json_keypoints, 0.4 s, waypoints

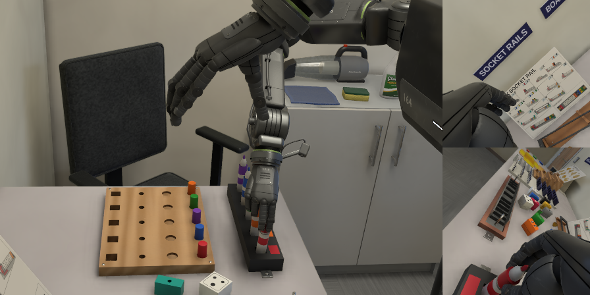R 363 -79 102, -1 0 -100, 25 97 -1, 13, tips 12 26 104, 20 53 106, 5 51 104, -9 36 47, -18 35 42. L 530 266 486, 0 0 -100, -100 0 0, 81, tips 13 10 103, 18 -89 104, 3 -90 105, -11 -90 102, -24 -88 86. Base. Camera 621 836 720, -15 -89 -43, -99 13 7
{"right": {"points": [364.2, -78.4, 222.1, 358.5, -95.2, 102.3, 366.7, -62.7, 102.0], "thumb": [12.1, 26.1, 103.9], "index": [19.8, 53.4, 105.5], "middle": [4.8, 51.0, 103.8], "ring": [-8.8, 35.9, 47.1], "little": [-18.4, 35.0, 42.5]}, "left": {"points": [530.0, 266.3, 605.8, 479.3, 266.2, 485.9, 579.9, 266.2, 485.6], "thumb": [12.6, 10.3, 103.3], "index": [17.8, -89.0, 104.3], "middle": [3.4, -89.5, 105.2], "ring": [-10.6, -90.1, 102.1], "little": [-23.7, -87.9, 85.7]}, "base": [0.0, 0.0, 0.000]}

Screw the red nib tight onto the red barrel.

{"right": {"points": [364.7, -81.4, 222.4, 355.4, -86.2, 102.5, 374.0, -77.6, 102.4], "thumb": [13.4, 28.9, 103.1], "index": [19.8, 51.3, 104.5], "middle": [4.9, 49.6, 103.5], "ring": [-9.0, 36.0, 47.0], "little": [-18.2, 35.0, 42.3]}, "left": {"points": [528.6, 265.5, 606.6, 478.0, 265.3, 486.7, 578.6, 265.3, 486.4]}, "base": [0.0, 0.1, 0.000]}
